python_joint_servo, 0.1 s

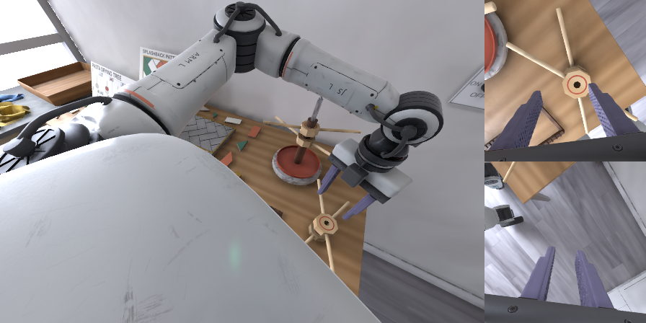R joints 119 42 -94 88 111 -106 -20, 470 -235 363, 0 0 -100, 93 -37 0, 32. L joints 103 25 -106 100 -80 78 65, 440 82 157, 0 1 -100, -13 -99 -1, 72. Torso joints 391. Base. Head 53 49. Camera 117 62 557, 40 53 -75, 80 -61 0
right.servo_j([2.073, 0.735, -1.636, 1.530, 1.940, -1.854, -0.353])
right.gripper.move(0.032)
left.servo_j([1.798, 0.436, -1.848, 1.750, -1.400, 1.368, 1.138])
left.gripper.move(0.072)
torso.move(0.391)
base.move(0.000, 0.000, 0.000)
head.move(0.920, 0.849)

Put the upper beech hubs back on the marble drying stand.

left.servo_j([1.736, 0.387, -1.891, 1.757, -1.460, 1.294, 1.279])
